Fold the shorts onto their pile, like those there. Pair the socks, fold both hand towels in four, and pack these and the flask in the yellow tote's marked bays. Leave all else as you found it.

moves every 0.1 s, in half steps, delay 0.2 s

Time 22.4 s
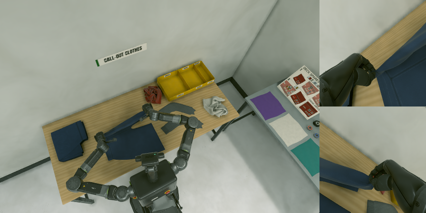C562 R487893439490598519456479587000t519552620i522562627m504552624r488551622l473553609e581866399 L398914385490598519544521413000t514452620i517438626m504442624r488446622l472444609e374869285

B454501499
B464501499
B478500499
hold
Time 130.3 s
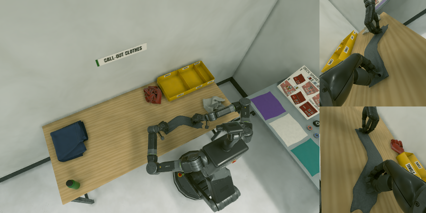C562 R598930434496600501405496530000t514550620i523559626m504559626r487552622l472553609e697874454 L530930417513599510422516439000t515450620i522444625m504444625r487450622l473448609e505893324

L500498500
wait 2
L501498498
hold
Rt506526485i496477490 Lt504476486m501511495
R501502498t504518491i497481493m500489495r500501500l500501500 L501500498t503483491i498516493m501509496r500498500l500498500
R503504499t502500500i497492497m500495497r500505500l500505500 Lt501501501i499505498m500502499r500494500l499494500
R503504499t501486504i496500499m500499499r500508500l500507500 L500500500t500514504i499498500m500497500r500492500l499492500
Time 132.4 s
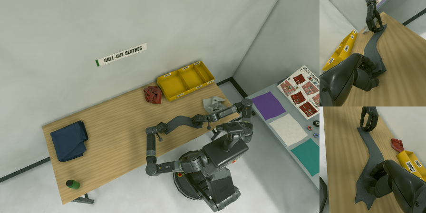C562 R603931433496600501405496530037t515521624i521573625m504573625r487573622l472575610e702874452 L526930414513599510422516439035t515478624i521428625m504428626r487428622l473425609e503891321

R512496496t500498500i500502500m500502500r500502500l500502500 L494494494t500502500i500499500m500498500r500498500l500498500
R520484492t500493500i500507500m500507500r500507500l500507500 L496482495t500507500i500494500m500494500r500494500l500494500
R527470492500502500500t500498500i500501500m500502500r500502500l500502500 L496470495t500508500i500492500m500493500r500493500l500493500
R532456499500508500500t500494500i500506500m500506500r500506500l500506499e528468494 L498472496i500493500
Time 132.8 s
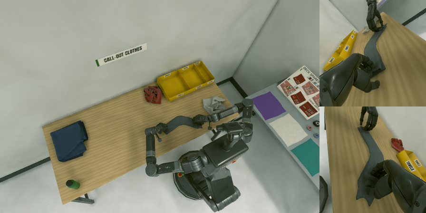C562 R605929432496600501405496530045t515517624i521577625m504577625r487577622l472579610e705873451 L524929413513599510422517439043t515482624i521425625m504424626r487424622l472422609e503890320

R531446508499514497500t500498500i500501500m500501500r500501500l500501499 L501486498l500497500
R531442515499516497500t500493500i500507500m500506500r500506500l500506500 L502492501
R533444519498518499500t500498500i500502500m500502500r500502500l500502500
R533446522498518499500t500494500i500506500m500507500r500507500l500506500
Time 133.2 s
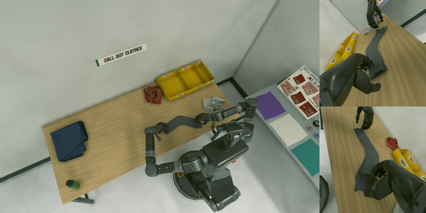C562 R612919433497600501408497538055t515512625i521581626m504581625r487582622l472585609e710866450 L524925413513599510422516439056t515489624i521418625m504418626r487418622l472415609e502889320

R536446526499518497500t500498500i500502500m500502500r500502500l500502500 L501496498
R535446530499518497500t500495500i500504500m500504500r500504500l501501500
R534448535499518497500l500501500 L501496498
R533454537498516499500i500503500m500503500r500503500l500504499
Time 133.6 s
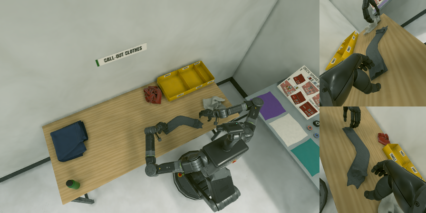C562 R620907440499600501414498552066t515507625i521587626m504587625r487588622l473587610e718860447 L524925413513599510422516439056t515489624i521418625m504418626r487418622l472415609e502889319

R529460536498514499500t500498500
R524466533499512497500
R518474527499510497500
R509484516500506500500
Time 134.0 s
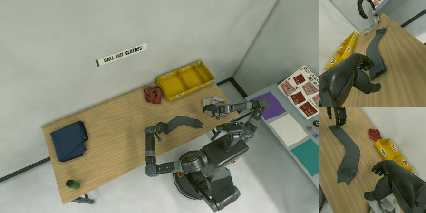C562 R625899446500600500419500559070t515504625i521589626m504589625r487590622l473590609e724855443 L524925413513599510422516439056t515489624i521418625m504418626r487418622l472415609e502889319

hold
hold
hold
R480500494502496501500 L503498502
R458500491502494504500e460500528 L505498503
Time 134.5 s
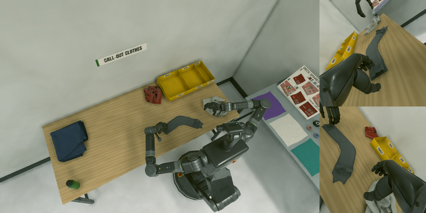C562 R626898448500600500421500561070t515504625i521589626m504589625r487590622l473590609e724854443 L524925413513599510422516439056t515489624i521418625m504418626r487418622l472415609e502889319

R437504487503492507500e441502538 L505500503499500502500
R425506484504490508500 L506500506t500499500i500501500
R418512479506488509500 L507498507499500502500
R416516478505486511500 L508500506499500502500l500501500
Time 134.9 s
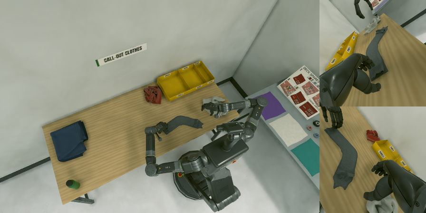C562 R614899446496600502418496557070t515504625i521589626m504589625r487590622l473590609e713855450 L525925414512599510422516439056t515489624i521418625m504418626r487418622l472415609e502889321

R423522478505486511500 L508500503499500502500
R430526480507484512500 L508498503m500501500r500501500
R442528483507484512500e455528511 L507498504499500502500
R451532484506486513500e468528505 L507498504t500499500i500501500
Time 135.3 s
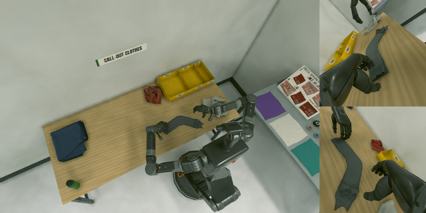C562 R597903441489599505413487547070t515504625i521589626m504589625r487590622l473590609e698862456 L526925415511599509422514439055t515488624i521419625m504418626r487418622l472416609e502890322

R461534486506486513500 L508498503499500502500
R469538489505486511500 Ll500501500
R479540491505486511500 L504498501499500502500
R487542494505486511500
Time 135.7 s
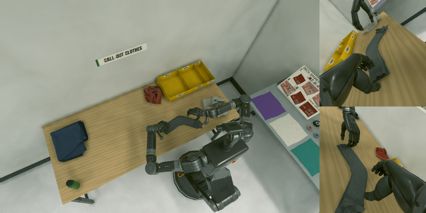C562 R588910439481598507410479538070t515504625i521589626m504589625r487590622l473590609e692868456 L527925415510599508422513439053t515487624i521419625m504419626r487419622l472416609e503890323

R498552496504490508500 L503498499499500502500
R504560498503494507500
R515554496
R524538492
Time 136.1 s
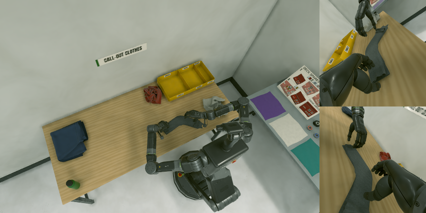C562 R585922438474596508408473529070t515504625i521589626m504589625r487590622l473590609e695876454 L527926416509599507422512439053t515487624i521419625m504419626r487419622l472417609e503890324

R544520484
R565508478e559494479
R574500475e569484476
R575498473
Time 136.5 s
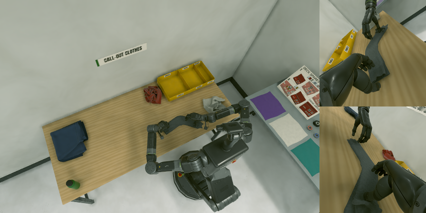C562 R592928436473596508409472529070t515504625i521589626m504589625r487590622l473590609e704879450 L527926416510599507422512439053t515487624i521419625m504419626r487419622l472417609e503890324

R569498479
R558496488499502497500
R542482506498504492500
R523464523494504487500
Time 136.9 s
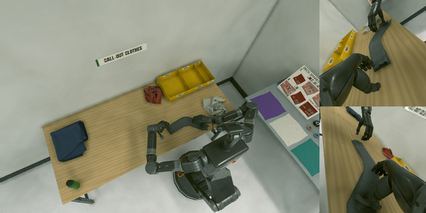C562 R608927431474596509409472530070t515504625i521589626m504589625r487590622l473590609e718875444 L528925415509599507422512439053t515487624i521419625m504419626r487419622l472417609e503890324

R510444535494504484500
R507434540494506484500
R510436543496510488500
R515446543497512491500
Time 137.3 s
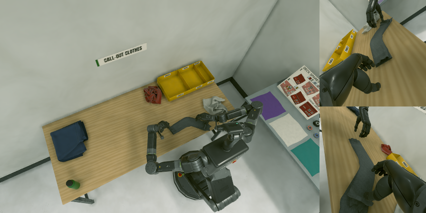C562 R612919436482598506408481533070t515504625i521589626m504589625r487590622l473590609e719865446 L527925415509599507422512439053t515487624i521419625m504419626r487419622l472417609e503890324

R517454543496514495500
R519458544496516495500
R520458547498516496500
R521458548498516496500e512472493
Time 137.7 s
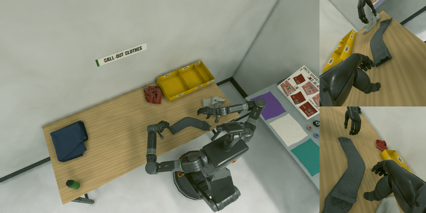C562 R615907447489599504411489544070t515504625i521589626m504589625r487590622l473590609e721859445 L528925416509599507422512439053t515487624i521419625m504419626r487419622l472417609e503890324

R523460552498516496500
R525462553498516496500
R525464553498516496500
R527466554498516496500
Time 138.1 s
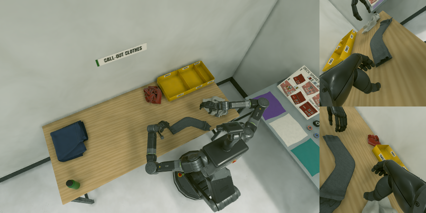C562 R620900456492600504415491553070t515504625i521589626m504589625r487590622l473590609e724854443 L527925416509599507422512439053t515487624i521419625m504419626r487419622l472417609e503890324

R527468557498516496500
R529470558498516496500
R532474560498516496500
R531476562498516496500
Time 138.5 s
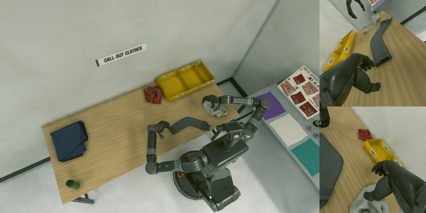C562 R626893469496600502423495563070t515504625i521589626m504589625r487590622l473590609e725852442 L528925416509599507422512439053t515487624i521419625m504419626r487419622l472417609e503890324

R529478558499514494500
R526482551498512496500
R523488542499510497500
R519492532499508497500
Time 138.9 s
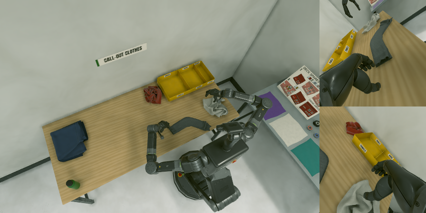C562 R632889481499600501429499571070t515504625i521589626m504589625r487590622l473590609e725851442 L528925416509599507422512439053t515487624i521419625m504419626r487419622l472417609e503890324

R511494517
R502496504500502500500
hold
hold
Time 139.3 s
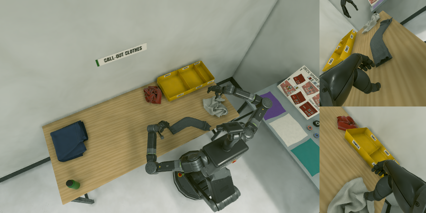C562 R635888486500600500432500574070t515504625i521589626m504589625r487590622l473590609e725850442 L528925416509599507422512439053t515487624i521419625m504419626r487419622l472417609e503890324

R501498498 L516498498
L533498498500502500500
L548498496500506500500
L555498496500506500500
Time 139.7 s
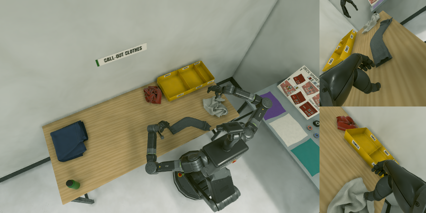C562 R635888486500600500433500574070t515504625i521589626m504589625r487590622l473590609e725850442 L531925415510599507422512439053t515487624i521419625m504419626r487419622l472417609e503890324

L554500498500506500500
L547500498500506500500
L533498498500506500500
L520502499500506500500
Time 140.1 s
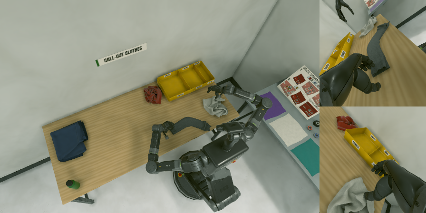C562 R635888486500600500433500574070t515504625i521589626m504589625r487590622l473590609e725850442 L541926415509599506419511442053t515487624i521419625m504419626r487419622l472417609e504893326

L510518499
L504532498500502500500
L499530497
L499520497
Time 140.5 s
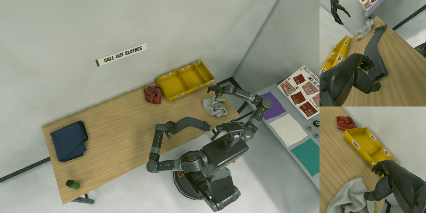C562 R635888486500600500433500574070t515504625i521589626m504589625r487590622l473590609e725850442 L544928415510599506417511445053t515487624i521419625m504419626r487419622l472417609e505894326

L500510500
L501508498
hold
hold
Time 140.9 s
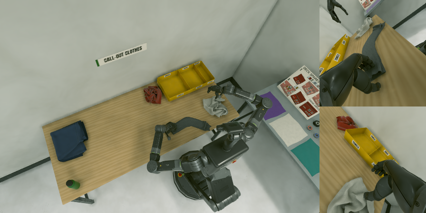C562 R635888486500600500433500574070t515504625i521589626m504589625r487590622l473590609e725850442 L544931415509599506417511445053t515488624i521419625m504419626r487419622l472417609e505895327

L500508500502500497500t500497500i500502500m500503500r500502500l500502500
L502508501t501493500i500503500r500506500l500505500
L503508499502500497500t501480498i500510499m500505499l500505500
L504508501t502474495i499512498m500506498r500505500l500504500
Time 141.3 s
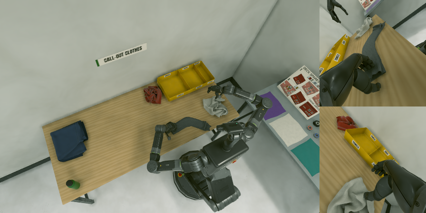C562 R635888486500600500433500574070t515504625i521589626m504589625r487590622l473590609e725850442 L544931415509599506417511445051t515488624i521422625m504422626r487423622l472421609e505895326

L506508502503500495500t503465490i499517496m500510497r500504500l500504500
L505504503503500495500t502476492i500514497m500510498r500507499l500507500
L503498502t498518505i501494502m500500502r500501499l500501500
L504498501502500497500t497525508i501489504m500498503r500501500l500501500
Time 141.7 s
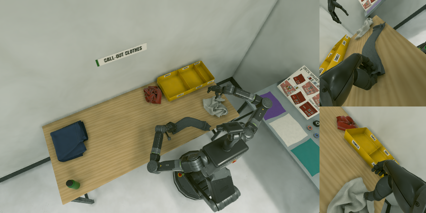C562 R635888486500600500433500574070t515504625i521589626m504589625r487590622l473590609e725851442 L546932416512599508417514446004t517454617i521438623m504432623r487429622l472428609e506896326

L504498501502500497500t498524506i500489503
L503502499502500497500t499508502i500499501m500502501r500502500l500502500
L500504500t500505502i500503500m500502500r500502500l500502500
L500506500502500497500t500501501i500505499m500503499r500503500l500502500
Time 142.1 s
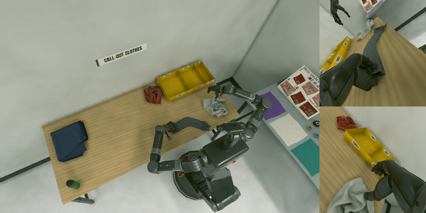C562 R635888486500600500433500574070t515504625i521589626m504589625r487590622l473590609e725850442 L547931416514599510418517446028t515473623i521428626m504431626r487430622l472428609e506897326

L503506499t500499500i500504499r500507500l500507500
L504508501502500494500t500491498i500507498m500504499r500507500
L504508501503500492500t501480494i499511497m500506498
L506506502504502493500t502477492i499512497m500507498
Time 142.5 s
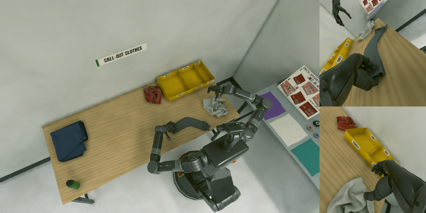C562 R635888486500600500433500574070t515504625i521589626m504589625r487590622l473590609e725850442 L547932417517598511418520446018t516468623i521436624m504434625r487437622l472435610e507897326

L503502502504500493500t503475488i499514495m501509497r500502500l500502500
L503500499504500493500t502482492i500512496r500503500l500503500
L503500499504500493500t503478489i500515495m500507498l500503500
L502500501506500492500t503477488i500516494m500507498r500503500l500503500
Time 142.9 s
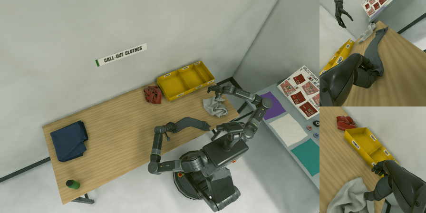C562 R635888486500600500433500574070t515504625i521589626m504589625r487590622l473590609e725850442 L548932417521597514419525447000t516455620i521440624m505441623r487440622l472437610e508899325

L502500501507500490500t503477487i499518493m500508498r500503500l500504500
L503500499507500490500r500503500
Lt502478489i498518494m500507498r500503500l501503500
Lt502481490i499517494
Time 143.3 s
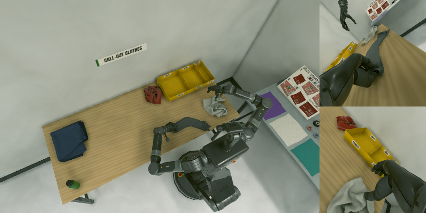C562 R635888486500600500433500574070t515504625i521589626m504589625r487590622l473590609e725850442 L549932418528594518421533448000t517455620i521440624m504443623r487443622l472442610e509900323

L500500500t501483492i499516495r500502500l500502500
Lt502481491i499518494r500502500l500502500
Lt501482491i499517494m501506498
Lt502477488i499520492m501507497r500502500l500502500
Lt503473485i498522491m501509496
Lt503473484
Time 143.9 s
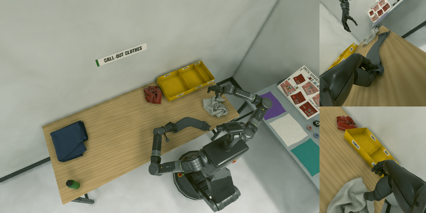C562 R635888486500600500433500574070t515504625i521589626m504589625r487590622l473590609e725850442 L549932418528594518421533448000t517455621i522441625m504444624r487446622l473444610e509900323

Lt503473484i497522490m501510496r500501500l500501500
Lt503472484
Li499523490r500501500
hold
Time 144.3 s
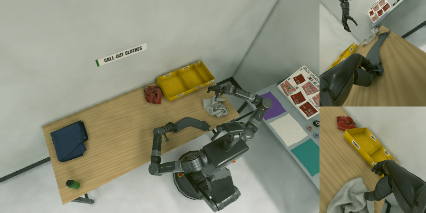C562 R635888486500600500433500574070t515504625i521589626m504589625r487590622l473590609e725850442 L549932418528594518421533448000t515454621i517441625m504445624r487448622l472446610e509900323

Lr500501500l500501500
Lm500511495r500501500
Lt502473484i491520491
Lr500501500
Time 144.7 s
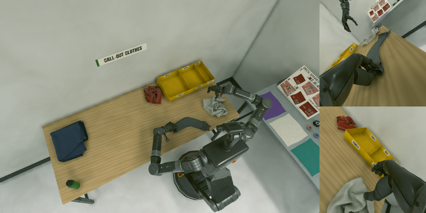C562 R635888486500600500433500574070t515504625i521589626m504589625r487590622l473590609e725850442 L549932418528594518421533448000t518452620i529444625m504445625r487449622l472447610e509900323

Ll500501500
L500498500r500501500
L500492500
L503482499m501511495
L506468502
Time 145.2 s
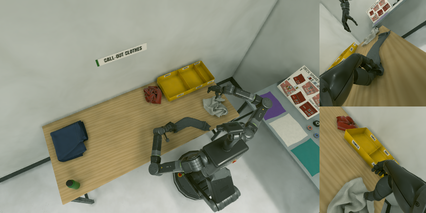C562 R635888486500600500433500574070t515504625i521589626m504589625r487590622l473590609e725851442 L549932418528594518421533448000t518452620i530445625m504445625r487450622l472448610e509900323

L507460504
L510458507499502504500t503473484r500501500
L513460506497506508500
L518460509494508508500l500501500
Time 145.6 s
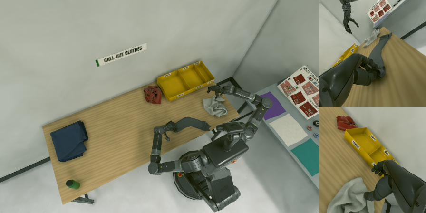C562 R635888486500600500433500574070t515504625i521589626m504589625r487590622l473590609e725850442 L550924419527595517420532448000t518452621i530445625m504446625r487450622l472448610e507898325

L521462512492508512500i489520491
L526462512492510512500
L527464510494510513500t503473483
L521472509496508509500i493522490
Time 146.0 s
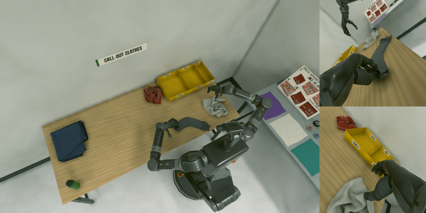C562 R635888486500600500433500574070t515504625i521589626m504589625r487590622l473590609e725850442 L554918421521597512416524451000t517451621i528444626m504445625r487451622l472449610e506895335

L513482506497504505500m501512494
L506492502i495524489
L503496499499500502500
L501498498
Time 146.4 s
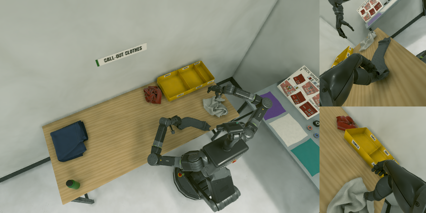C562 R635888486500600500433500574070t515504625i521589626m504589625r487590622l473590609e725850442 L557913423516598508413518455000t516451620i521441627m504445625r487451622l472449610e506894341

hold
hold
L506490502499504502500
L516482506499506504500
